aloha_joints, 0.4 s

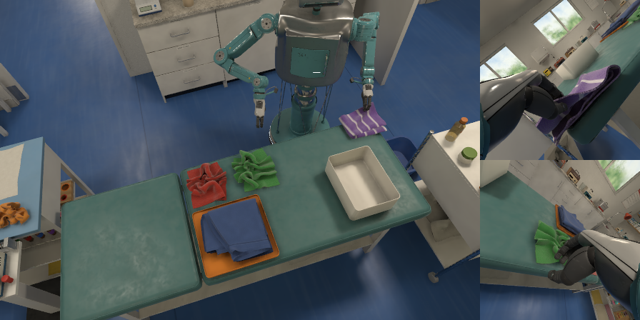R joints 40 53 -57 126 17 -72 64, 464 -211 846, 10 1 -99, 99 6 10, 27, tips 15 26 124, 21 68 125, 4 68 125. L joints -62 12 12 116 25 23 -3, 186 358 753, 55 8 -83, -82 -12 -56, 0, tips 14 -43 122, 20 -56 126, 4 -54 124. Torso joints 290. Base. Camera 1589 16 2253, -52 -17 -84, -21 97 -7
[-1.084, 0.211, 0.211, 2.029, 0.437, 0.394, -0.058, 0.00, 0.014, -0.043, 0.122, 0.020, -0.056, 0.126, 0.004, -0.054, 0.124, 0.700, 0.934, -1.003, 2.203, 0.299, -1.255, 1.110, 0.29, 0.015, 0.026, 0.124, 0.021, 0.068, 0.125, 0.004, 0.068, 0.125, 0.290, 0.000, 0.000, 0.000]

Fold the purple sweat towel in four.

[-1.043, 0.220, 0.176, 1.928, 0.415, 0.528, -0.045, 0.09, 0.015, -0.034, 0.125, 0.021, -0.059, 0.125, 0.004, -0.060, 0.126, 0.700, 0.934, -1.003, 2.203, 0.299, -1.255, 1.110, 0.29, 0.015, 0.026, 0.124, 0.021, 0.068, 0.125, 0.004, 0.068, 0.125, 0.290, 0.000, 0.000, 0.000]
